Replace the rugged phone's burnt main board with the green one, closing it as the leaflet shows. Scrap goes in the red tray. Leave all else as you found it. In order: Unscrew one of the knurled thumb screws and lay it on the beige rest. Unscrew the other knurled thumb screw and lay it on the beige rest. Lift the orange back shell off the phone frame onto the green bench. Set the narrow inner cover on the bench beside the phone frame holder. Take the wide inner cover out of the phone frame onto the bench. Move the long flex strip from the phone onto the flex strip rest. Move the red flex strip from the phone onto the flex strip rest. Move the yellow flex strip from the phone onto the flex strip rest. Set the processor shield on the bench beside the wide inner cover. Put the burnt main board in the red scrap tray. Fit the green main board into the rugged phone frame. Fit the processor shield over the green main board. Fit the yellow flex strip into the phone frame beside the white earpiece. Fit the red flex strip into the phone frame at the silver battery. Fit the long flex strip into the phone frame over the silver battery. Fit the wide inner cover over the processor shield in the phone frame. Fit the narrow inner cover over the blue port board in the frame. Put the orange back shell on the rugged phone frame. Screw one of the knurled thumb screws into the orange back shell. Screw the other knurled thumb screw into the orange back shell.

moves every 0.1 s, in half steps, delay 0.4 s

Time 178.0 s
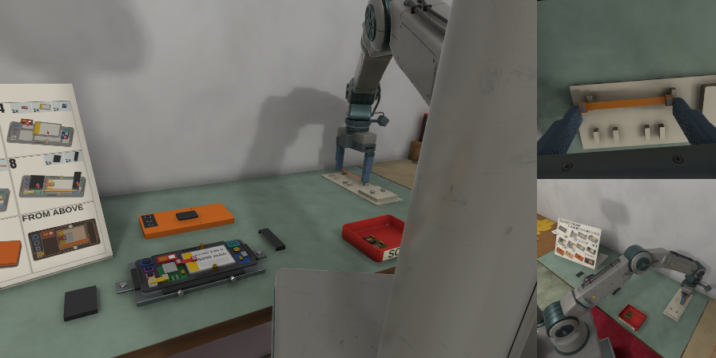C520 R562577478500600500546500411101e552483399

R431478398498458499500
R429484392498458499500
R428488392499458502500
R426492391499458502500
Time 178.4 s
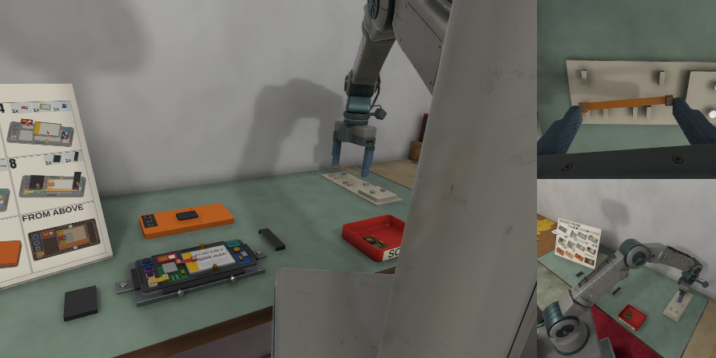C520 R555571469500600501560501420101e548469390

R427494389498460499500
R425496388498462499500
R424498390497462501500
R426500391497462501500
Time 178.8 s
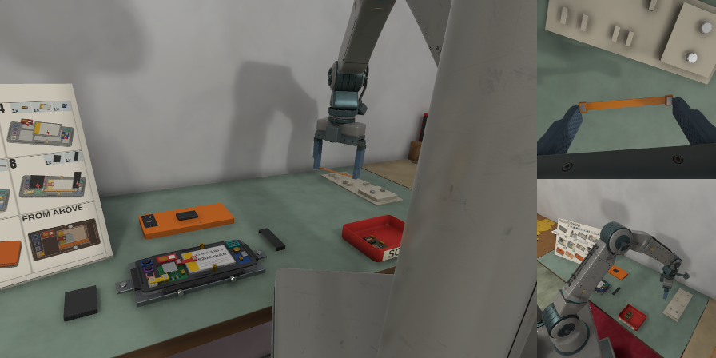C520 R540567446500600501582501442101e543454376

R426500391498460499500
R427502389500460500500
R427504389500462500500
R426504391499462502500
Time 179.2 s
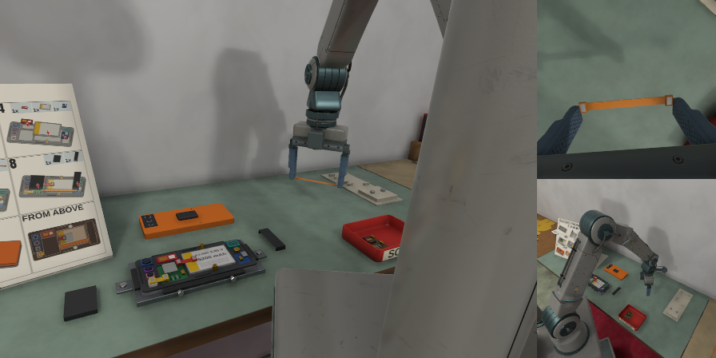C520 R524566423500600500595500468101e539445362

R426506391497462501500
R426508391498462499500
R424512390500460500500
R426514391500460500500
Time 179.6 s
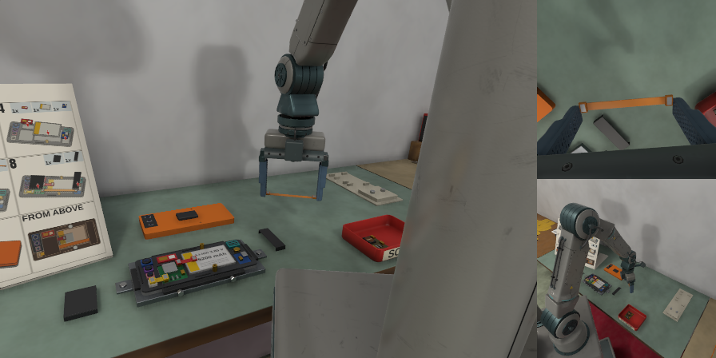C520 R509566399500600501600500497101e536439350

R434518401499464502500
R441522415497468501500
R457526439498478499500
R473526462500488500500
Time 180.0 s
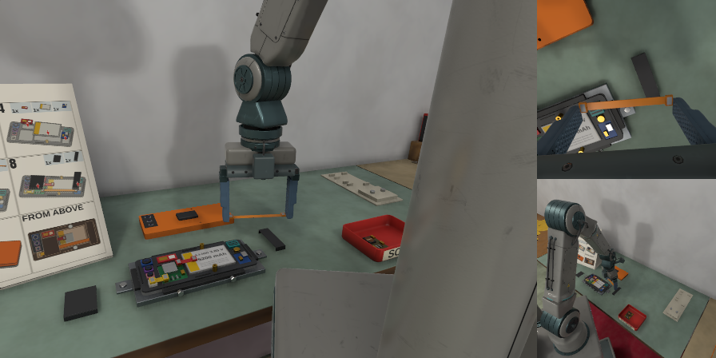C520 R493568376500600501597500525101e530438342

R488516482
hold
hold
hold
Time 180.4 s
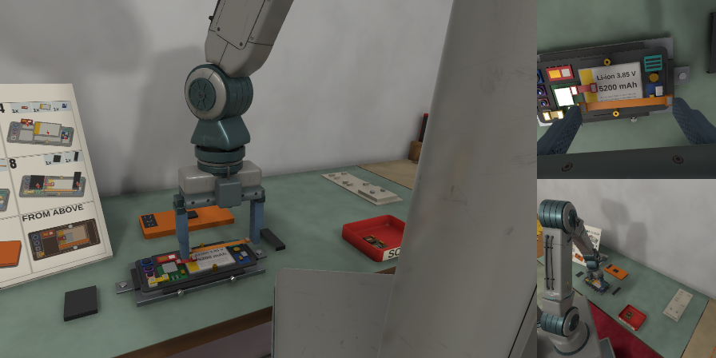C520 R483572360501600500590499544101e523440340

R500510500
R500518500
R500518500
R502514501
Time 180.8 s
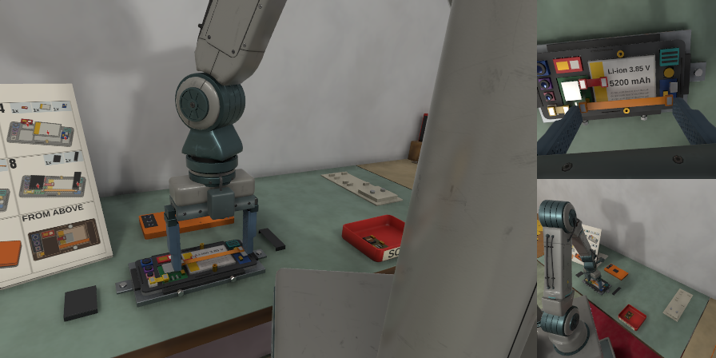C520 R482573358500600500589500545101e522440340

R502512501
R500514500
R500516500
R500518500
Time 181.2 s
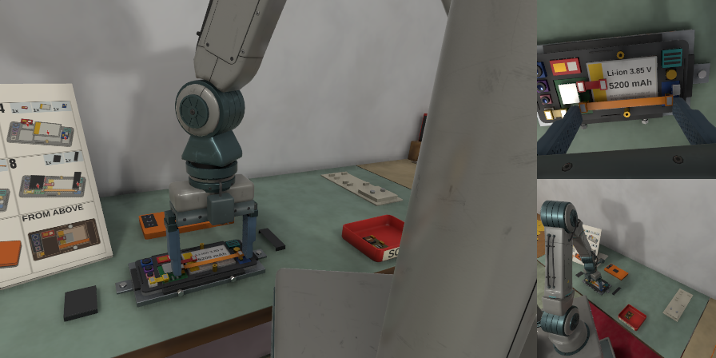C520 R482576358500600500589500545101e520442341

hold
hold
R499512502
R499508502
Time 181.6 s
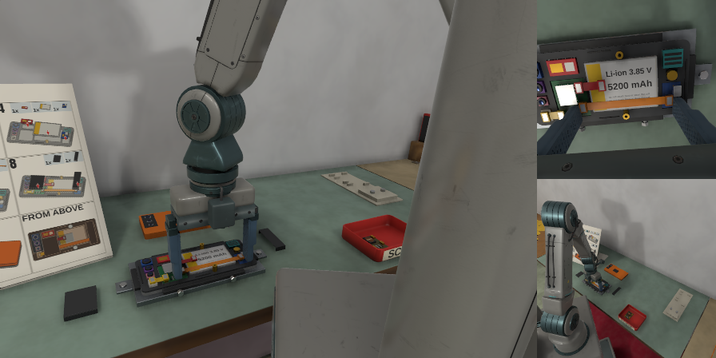C520 R482577358500600501589500545101e519442341

R499504502
R499500502
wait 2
R499500502500500500510
hold
R500500500
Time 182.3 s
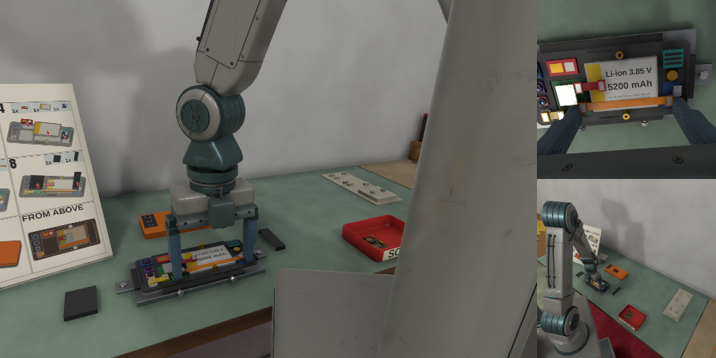C520 R482577358500600500589500545101e520442341

hold
hold
hold
R500500500
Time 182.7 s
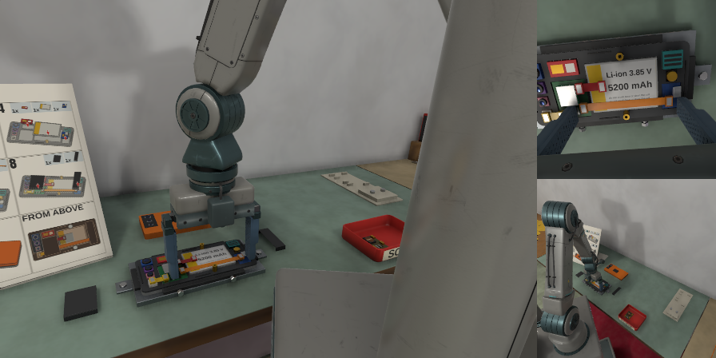C520 R482576358500600500589500545110e520442341

R500496500
R500492500
R498486499500496500500
R485482494500478500500
R469478486500458500460
R447482477500434500460
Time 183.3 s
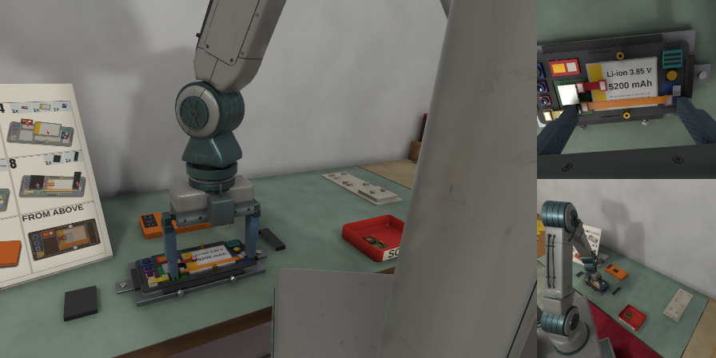C520 R482575358500600500589500545110e521441340

R427488468498416499467
R414496462498408499500
R410500460498406499500
R410506460500406500500e456528511
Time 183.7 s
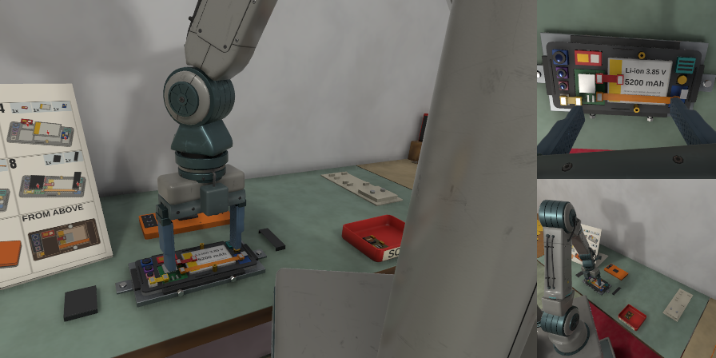C520 R476571356500600500573500569070e522440340

R410514460500408500500e451534511
R416522463500414500500
R427526468499422502500
R449528477499446502500
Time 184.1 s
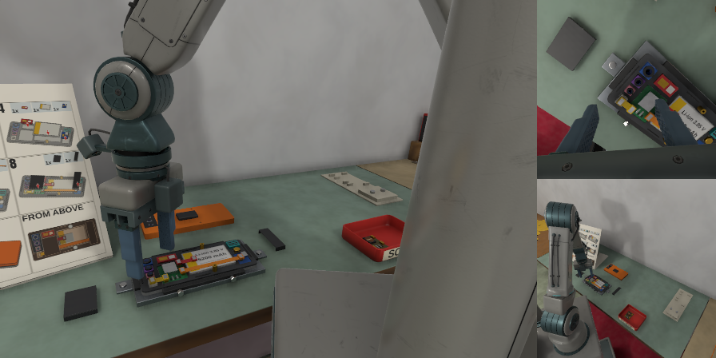C520 R457570347500600500513500599062e514446343

R471528487500470500500
R487520494500488500500
hold
hold
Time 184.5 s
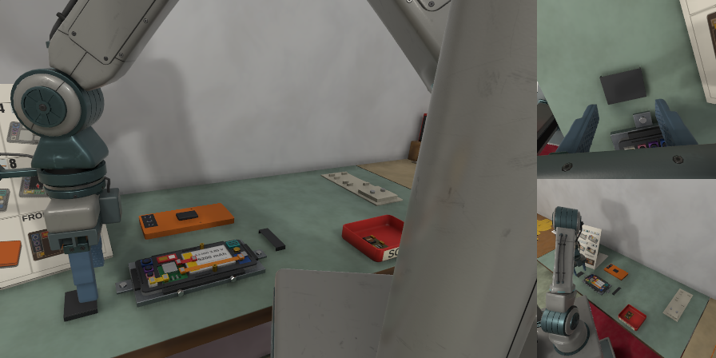C520 R442574340500600500459500591062e503454346

hold
R502512501
R503522499
R501522498
R500514500
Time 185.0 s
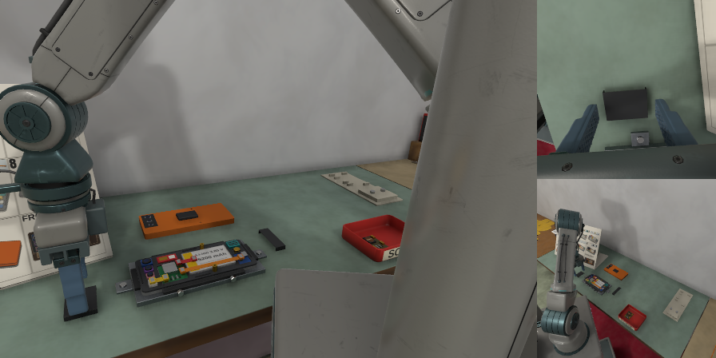C520 R440577340500600500454500589062e501456347

R500508500
hold
hold
R500502500500500500479
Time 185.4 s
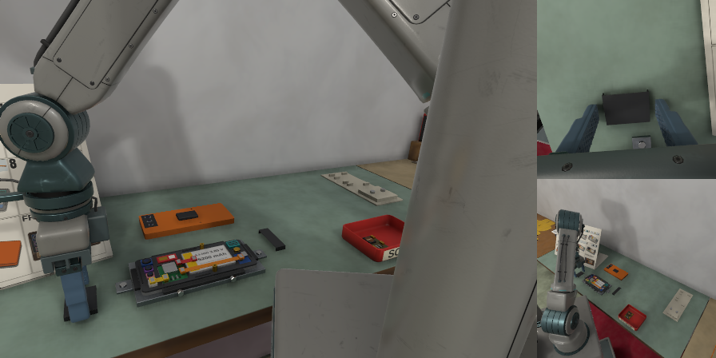C520 R440580339500600500455500589062e499458347

hold
hold
hold
hold
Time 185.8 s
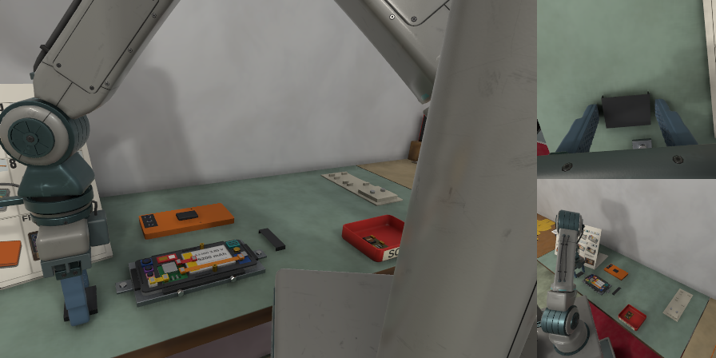C520 R440581339500600500455500589062e499458347

hold
R502498501
R502496501
R500490500
R502486501
R512472507
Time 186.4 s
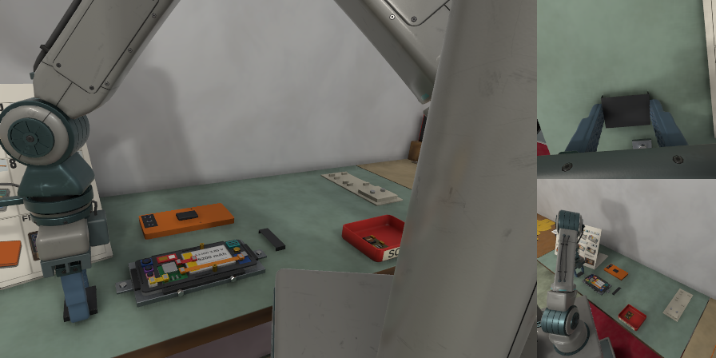C520 R440580339500600500455500589050e499458347

R528462517
R558460532
R586470549
R598486556498500499500
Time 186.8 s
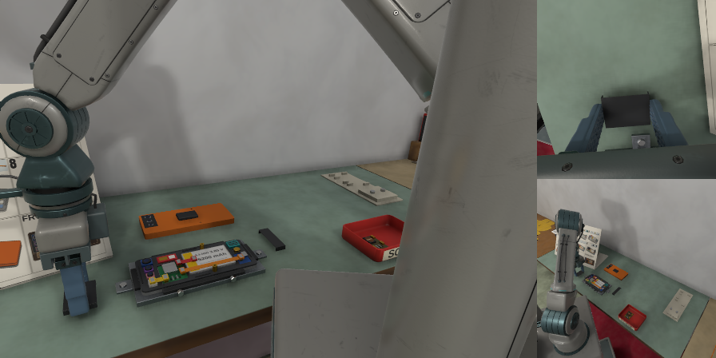C520 R441577340500600500455500589050e502456347

R589502550
R564518537
R540524522
R519518511
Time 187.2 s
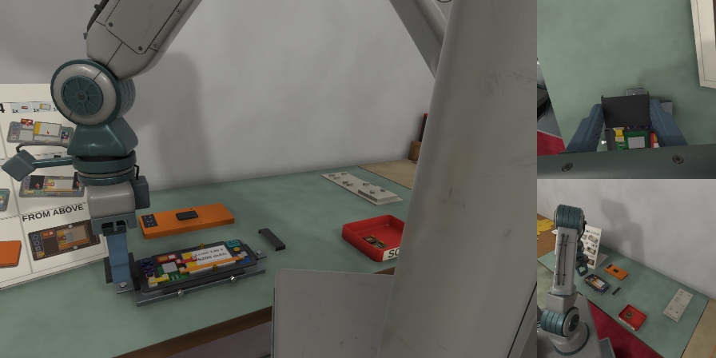C520 R457570349500600500455500589050e516447349

hold
hold
hold
hold
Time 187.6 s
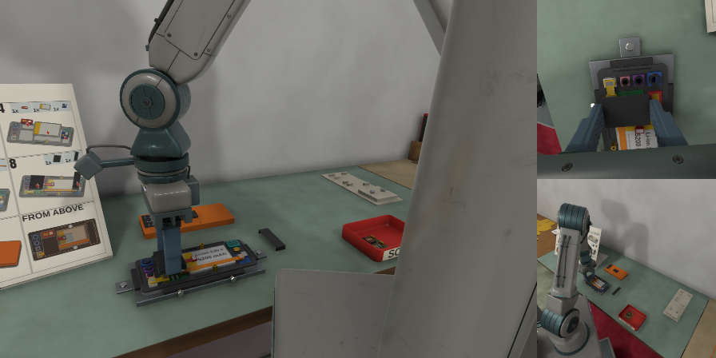C520 R467573355500600500455500589050e520446351

R500510500
R498518499
R498520499
R500514500
R500514500
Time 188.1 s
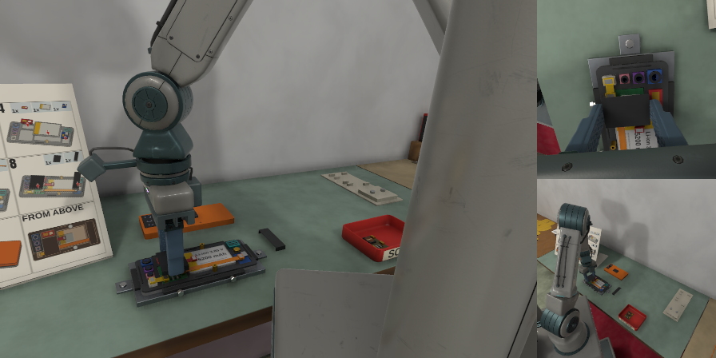C520 R467574355500600500455500589050e519446352

R500516500
R500522500
R500526500
R499526502
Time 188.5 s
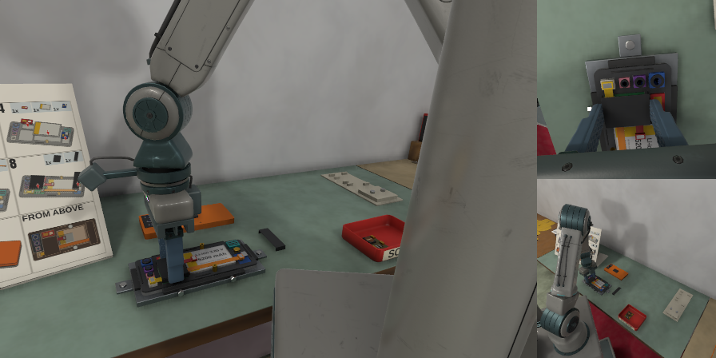C520 R467576355500600500455500589050e518448352

R499524502
R499518502
R499510502500500500500
R499504502
R499500502
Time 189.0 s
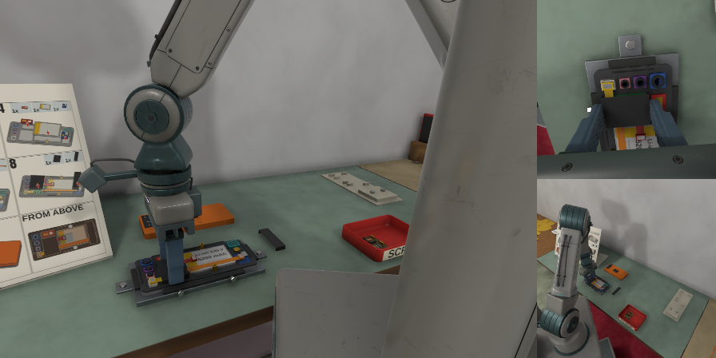C520 R467577355500600500455500589050e517448352

R499498502
hold
hold
R500502500
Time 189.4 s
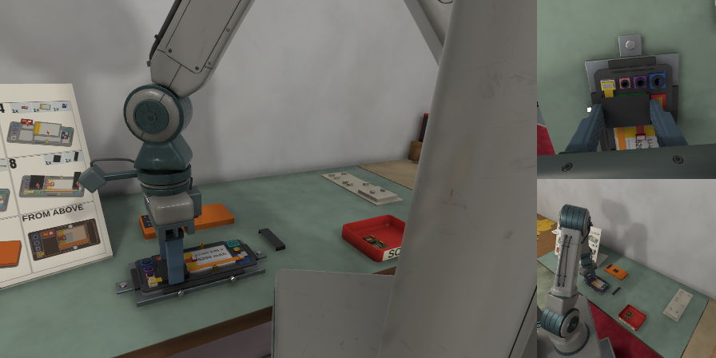C520 R467577355500600500455500589050e518448352

hold
hold
hold
R500502500500500500510
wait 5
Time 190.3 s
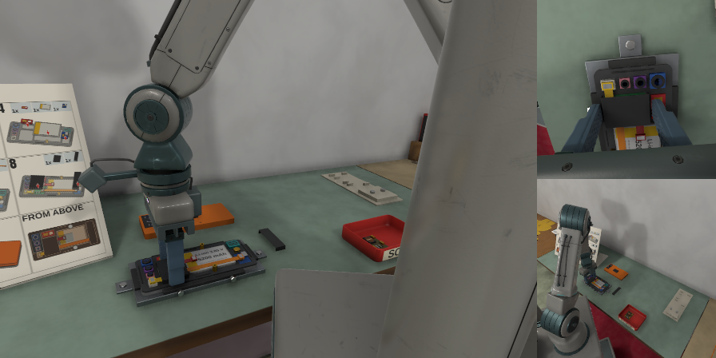C520 R467577355500600500455500589060e517448352

R500498500
R499492502
R499488502
R502486501
R511482509
R526478520500500500522
R548478541
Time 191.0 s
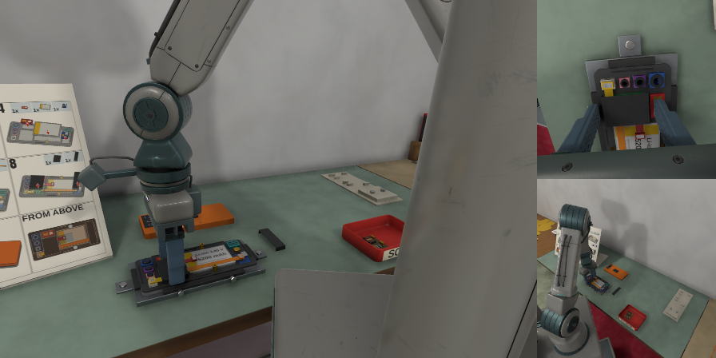C520 R467575355500600500455500589060e519447352

R567484556
R581494569
R588502574
R589508576
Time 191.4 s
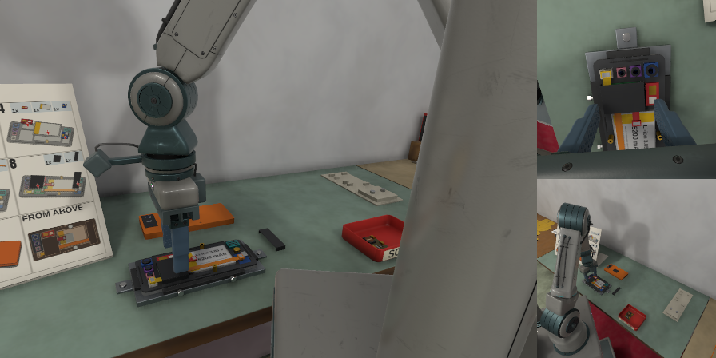C520 R470571358500600500455500589078e525444352

R588514574
R578522565500498500500
R564528552
R541532536500500500500
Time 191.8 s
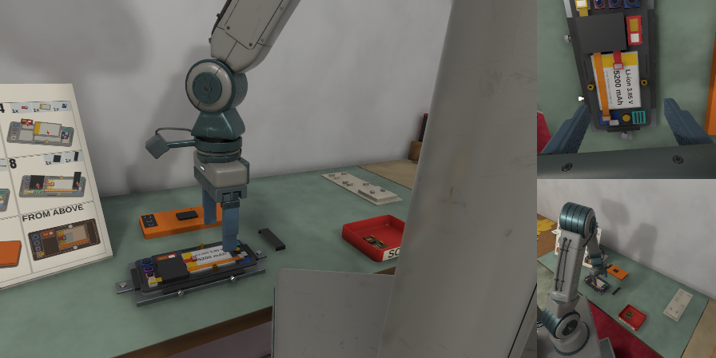C520 R487570373500600500454500589082e537441355

R523530521
R509520509
hold
R500502500
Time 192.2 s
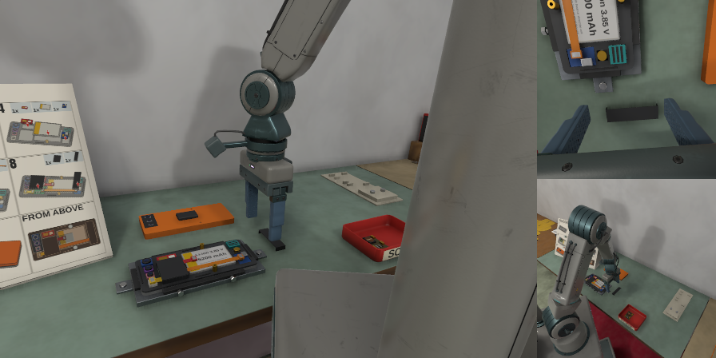C520 R502574386500600500454500589082e544444362

hold
hold
hold
R500512500
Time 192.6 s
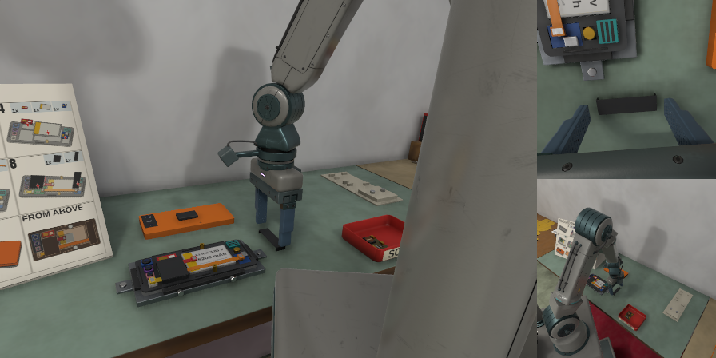C520 R504577387500600500454500589082e543445363

R500522500
R500522500
R500514500
R501508498
hold
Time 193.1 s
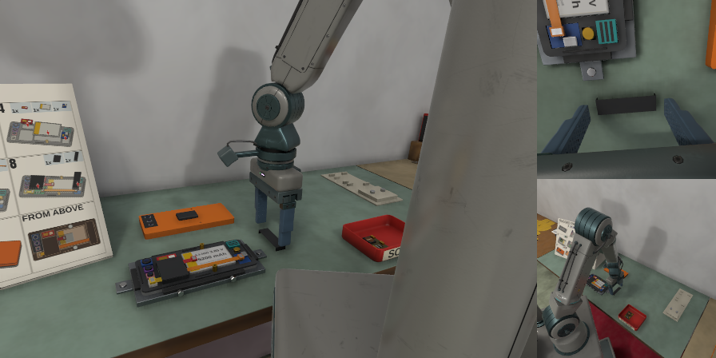C520 R504578387500600500454500589082e542446365

R500504500
hold
R500502500500500500479
hold
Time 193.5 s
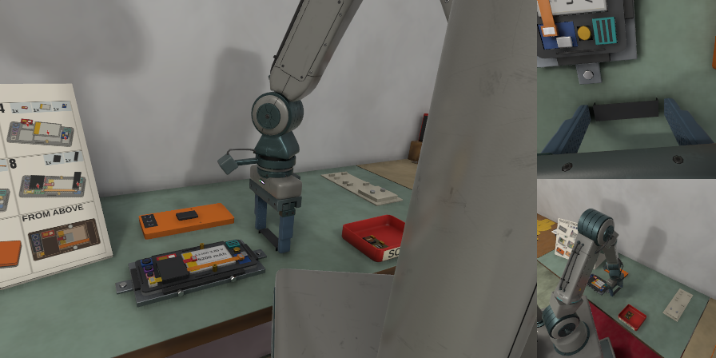C520 R504581387500600500454500589082e541447366

R500502500
hold
hold
hold
R500498500
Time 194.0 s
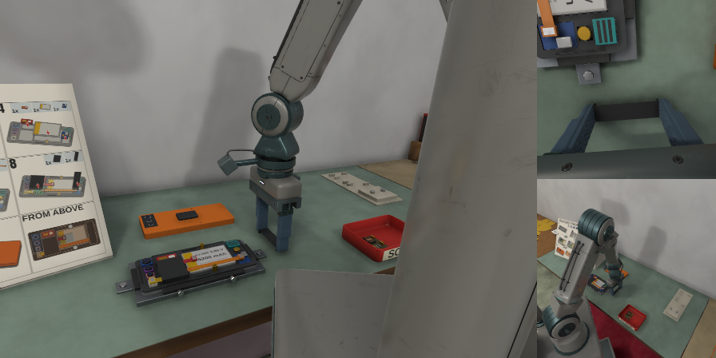C520 R504581387500600500454500589070e541447366

R500496500
R500492500
R499486497
R496474494
R489464486
R470460465
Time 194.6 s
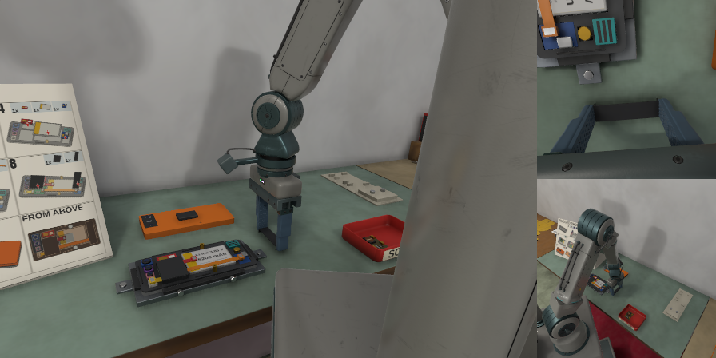C520 R504580387500600500454500589070e542446365

R452464441
R445484432
R449504438
R464520458
